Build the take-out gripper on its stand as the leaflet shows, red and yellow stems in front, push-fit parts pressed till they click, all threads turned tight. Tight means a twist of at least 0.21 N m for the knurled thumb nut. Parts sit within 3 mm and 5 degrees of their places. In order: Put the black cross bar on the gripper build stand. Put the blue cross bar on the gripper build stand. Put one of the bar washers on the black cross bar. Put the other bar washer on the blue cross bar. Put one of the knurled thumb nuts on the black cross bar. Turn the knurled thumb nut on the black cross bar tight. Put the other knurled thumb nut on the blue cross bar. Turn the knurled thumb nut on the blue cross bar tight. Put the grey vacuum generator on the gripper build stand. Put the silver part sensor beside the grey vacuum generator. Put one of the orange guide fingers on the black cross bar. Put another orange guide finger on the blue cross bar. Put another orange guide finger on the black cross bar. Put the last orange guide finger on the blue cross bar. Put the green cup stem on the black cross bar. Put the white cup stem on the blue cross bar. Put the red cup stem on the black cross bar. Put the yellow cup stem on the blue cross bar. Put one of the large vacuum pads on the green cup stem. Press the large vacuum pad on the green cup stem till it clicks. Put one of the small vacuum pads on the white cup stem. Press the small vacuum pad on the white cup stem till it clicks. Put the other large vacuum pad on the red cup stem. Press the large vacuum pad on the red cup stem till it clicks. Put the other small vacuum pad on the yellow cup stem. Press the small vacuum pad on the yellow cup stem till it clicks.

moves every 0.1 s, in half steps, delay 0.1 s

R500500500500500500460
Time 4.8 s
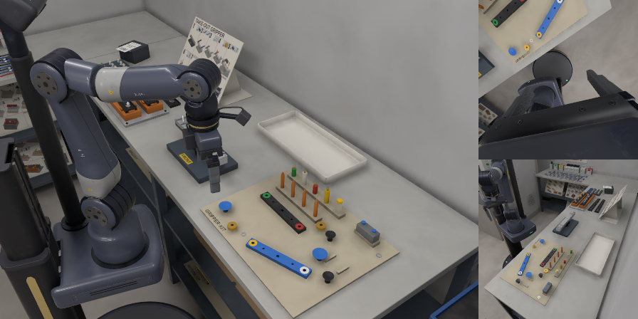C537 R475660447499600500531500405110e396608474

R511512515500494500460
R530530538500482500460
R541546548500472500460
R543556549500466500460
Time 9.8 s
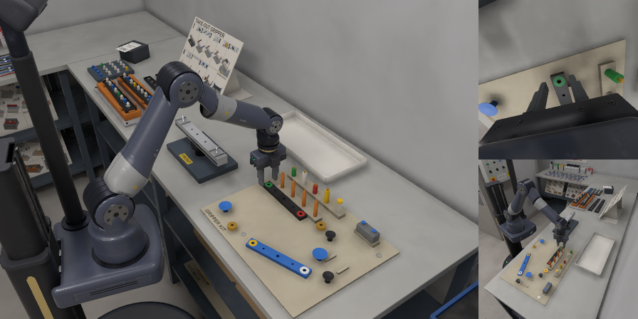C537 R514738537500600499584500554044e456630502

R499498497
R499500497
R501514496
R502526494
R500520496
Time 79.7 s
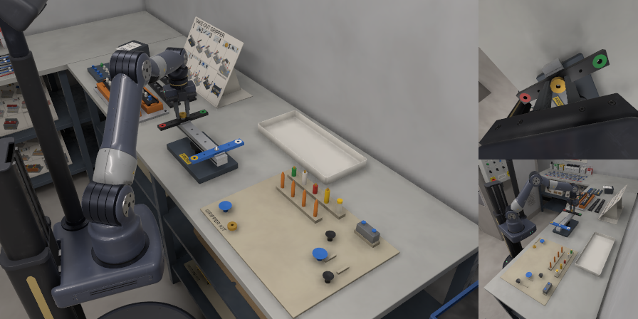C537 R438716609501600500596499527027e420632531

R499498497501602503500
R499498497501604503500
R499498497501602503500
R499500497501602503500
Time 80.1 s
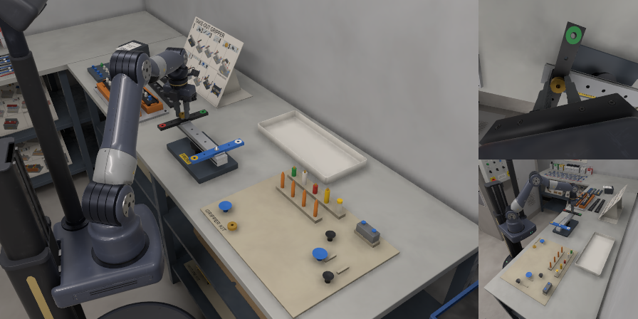C537 R438716609501600500587499451027e420632531

R499500497501602503500
R499500497501604503500
R499500497501602503500
R499500497501604503500
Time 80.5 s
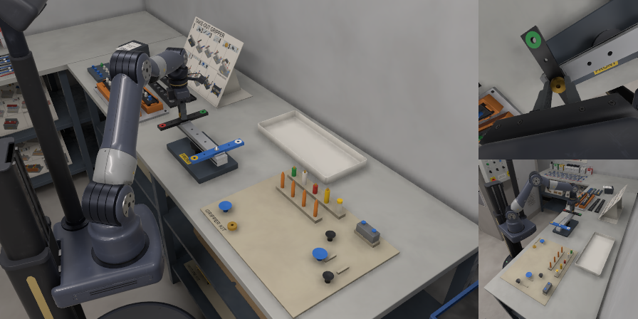C537 R438717609501600500527500404027e420632531

R499500497502602501500
R499500497500600500500
R499500497502602501500
R499500497502602501500
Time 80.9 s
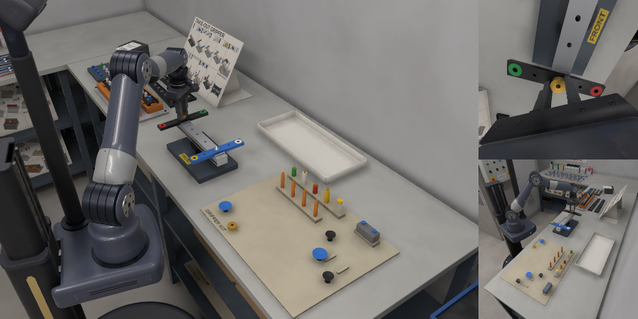C537 R438717609500600500451500413027e420632531

R499500497499602502500
R499500497500602500500
R499500497500602500500
R499500497501566503500
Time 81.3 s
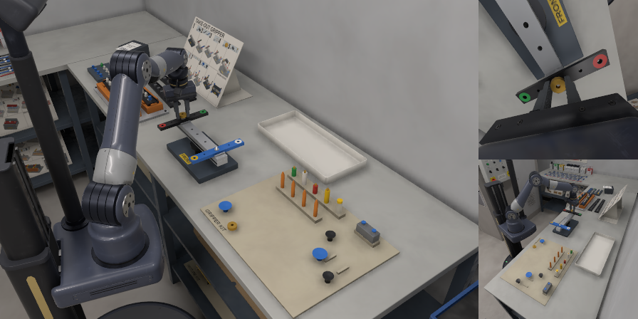C537 R438717609501600500404501473027e420632531

R499500497502526501500
hold
hold
R499500497500498500511
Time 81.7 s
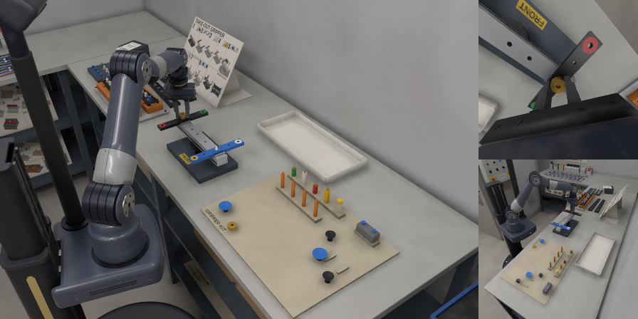C537 R438717609500600500400500503027e420632531

hold
R501498498
hold
R501498498500498500500
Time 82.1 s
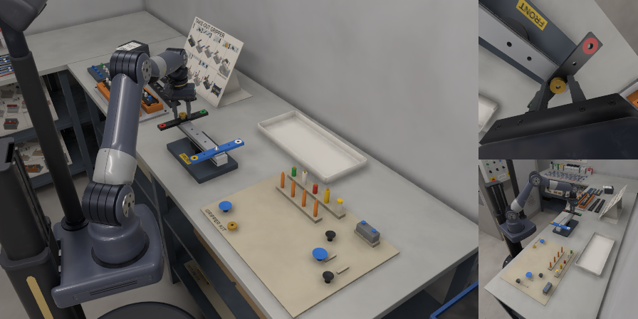C537 R438717609501600500400501502038e420632531

R501498498500466500500
R499498497500424500500
R499498497500404500500
R499498497500398500500
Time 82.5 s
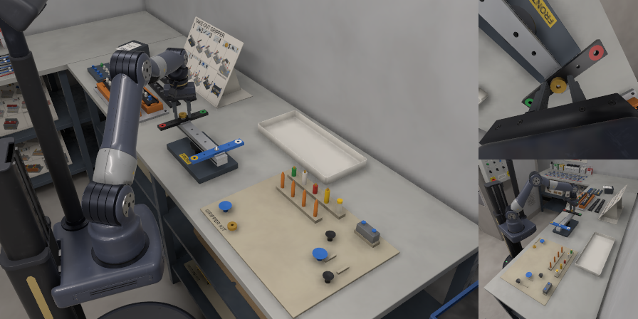C537 R438717609500600500401500484038e420632531

R501498498500398500500
R501498498502396501500
R501498498502396501500
R501498498501398498500
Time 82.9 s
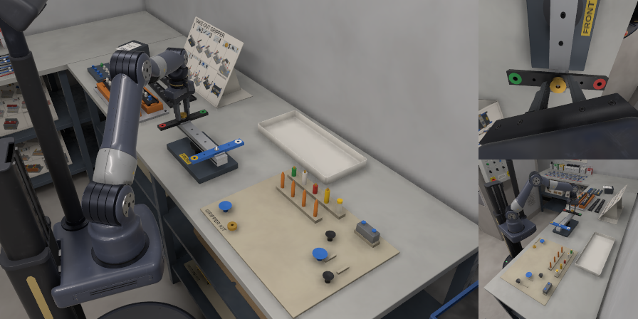C537 R438717609500600500450500414038e420632531

R501498498501398498500
R499498497500398500500
R499498497500398500500
R499498497500396500500
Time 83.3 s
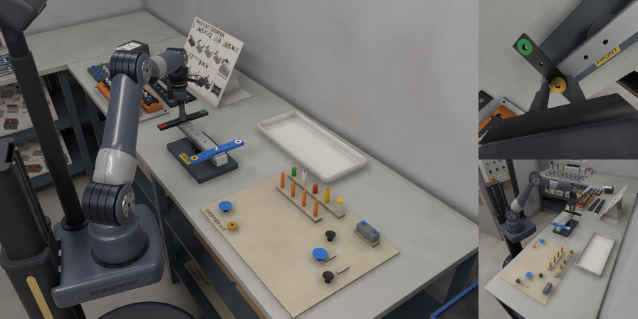C537 R438717609500600500525500403038e420632531

R501498498501398498500
R501498498501398498500
R499498497500398500500
R498498499500398500500
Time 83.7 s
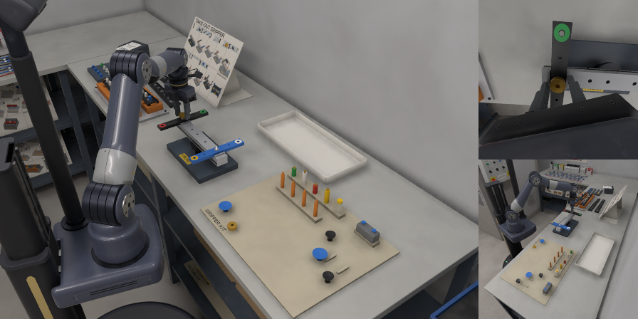C537 R438716609500600500586500449038e420631531

R501500498500398500500
R501500498501398498500
R501498498501396498500
R499496497500398500500
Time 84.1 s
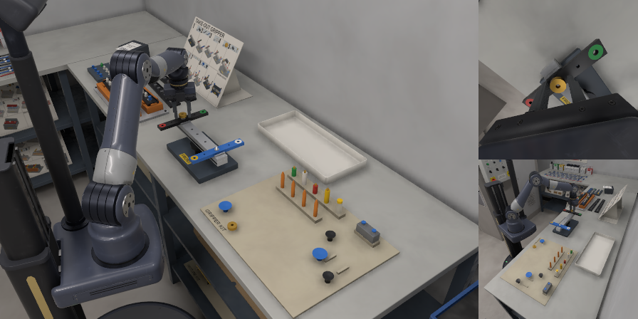C537 R438717609500600500599500515038e420632531

R499498497500398500500
R499500497501398498500
R499498497501398498500
R501498498500396500500
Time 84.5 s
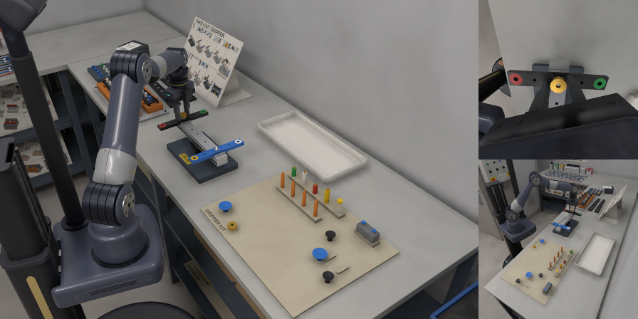C537 R438717609500600500552500586038e420632531

R501498498500396500500
R501498498500400500500
R499498497501398498500
R499498497501398498500
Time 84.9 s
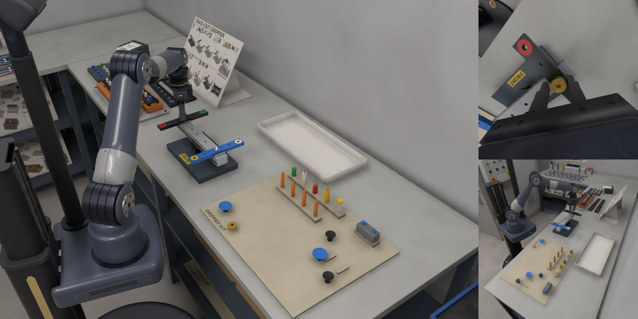C537 R438716609500600500476500597038e420632531

R499498497500398500500
R501498498500402500500
R501498498502434501500
R499498497502476501500
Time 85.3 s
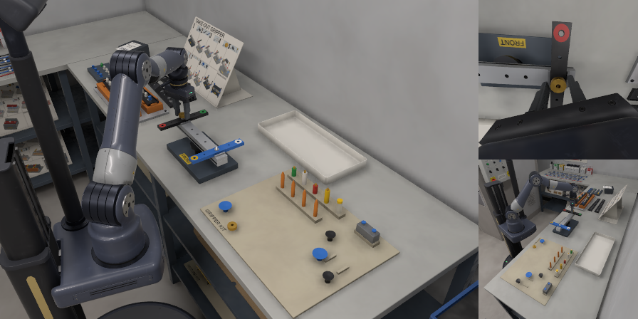C537 R438716609500600500415501552038e420632531

R499498497500496500500
hold
R501500498500500500462
hold
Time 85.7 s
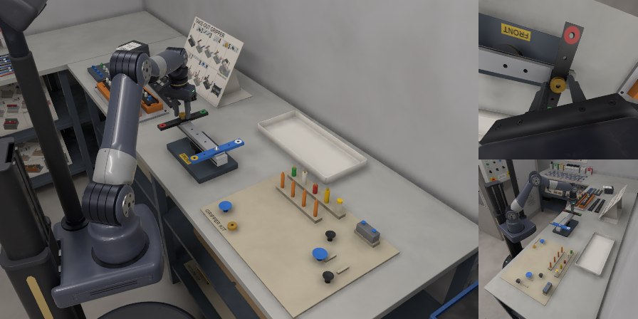C537 R438716609500600500409500542038e420632531

hold
hold
R501498498500504500500
R501498498500536500500
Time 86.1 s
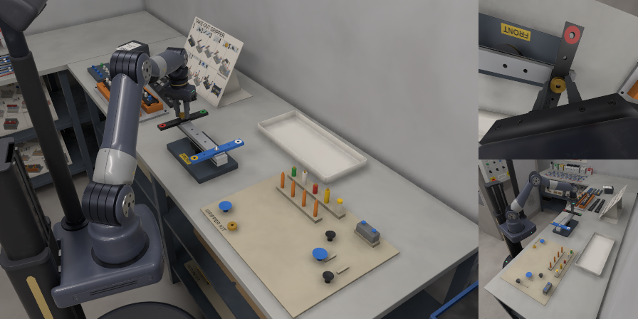C537 R438716609500600500409500542029e420632531

R501498498500576500500
R501498498500596500500
R501498498500602500500
R501498498500604500500
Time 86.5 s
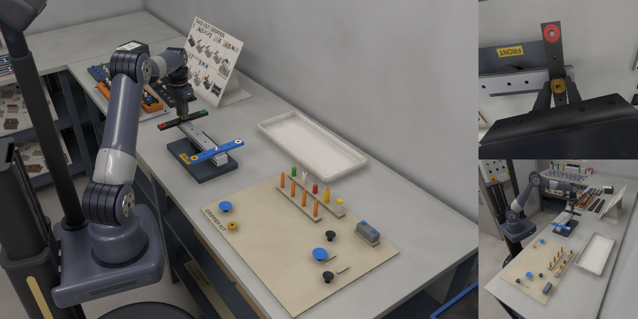C537 R438716609500600500431500573029e420632531

R501498498500604500500
R501498498499600502500
R501498498499604502500
R501498498500604500500
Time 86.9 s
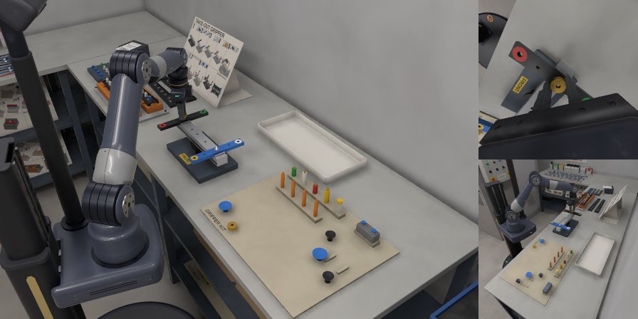C537 R438716609500600500512500599029e420632531

R501498498500602500500
R501498498500604500500
R500498496500604500500
R500498496499602502500
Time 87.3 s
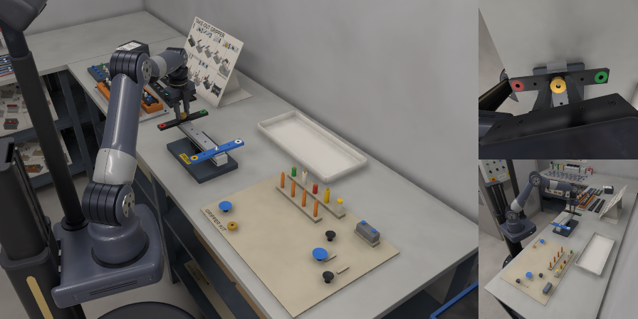C537 R438716609500600500573500569029e420632531

R500498496499600502500
R500498496500602500500
R499498497499604502500
R499498497501602503500
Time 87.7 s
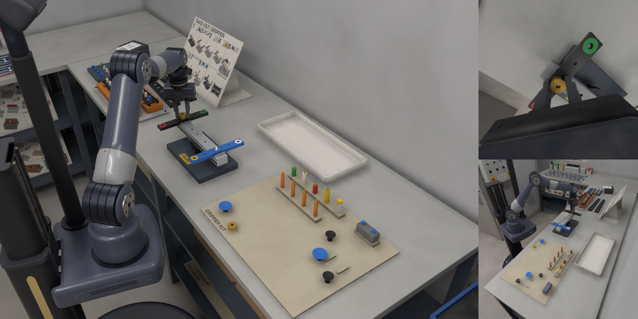C537 R438717609501600500599499487029e420632531

R499498497501602503500
R499498497499602502500
R499498497499602502500
R499498497502602501500
